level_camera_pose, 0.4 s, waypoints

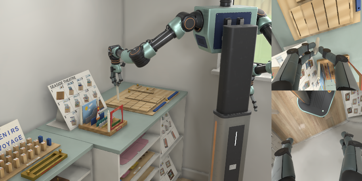R 739 812 2080, 0 100 0, -63 0 78, 126, tips 0 -75 146, 12 74 147, -12 74 147. L -125 683 2155, 4 99 12, 69 7 -72, 3, tips 0 12 144, 12 -11 146, -12 -6 146. Base. Camera 882, 0 32 95, 100 0 0
R685703770500600500437500578126t500500500i500500500m500500500 L469671789504599512569507428003t500500500i500500500m500500500 B500500500

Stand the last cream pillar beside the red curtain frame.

L469671788503599512569507428000t500492497i500509496m500504498 B447507604
